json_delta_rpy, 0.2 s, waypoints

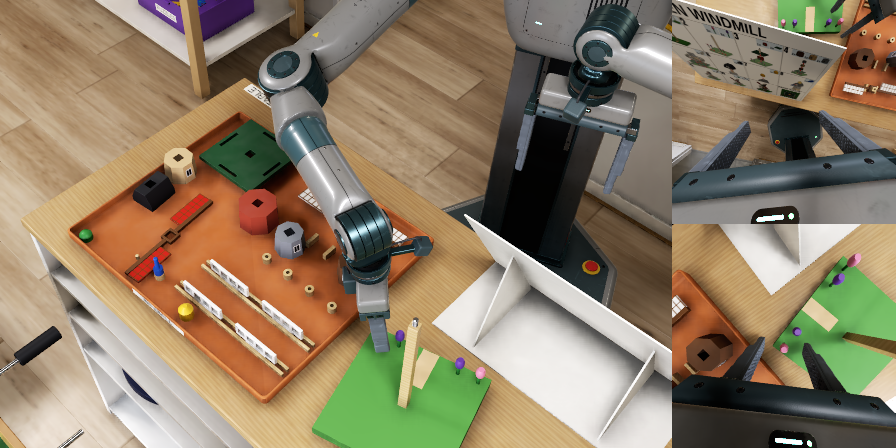R 680 -165 860, -7 13 -99, 93 38 -2, 70. L 457 51 1103, 0 0 -100, 0 -100 0, 128. Base. Camera 1427 37 2042, -60 -23 -77, -36 93 1

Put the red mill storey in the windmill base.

{"right": {"position": {"x": -0.4, "y": -2.0, "z": 35.8}, "grip": 0.72}, "left": {"position": {"x": 0.1, "y": 0.0, "z": 0.0}, "rotation": {"roll": 0.0, "pitch": -0.1, "yaw": 0.0}}, "base": {"forward": 0.1, "left": 0.0, "turn_left": 0.0}}
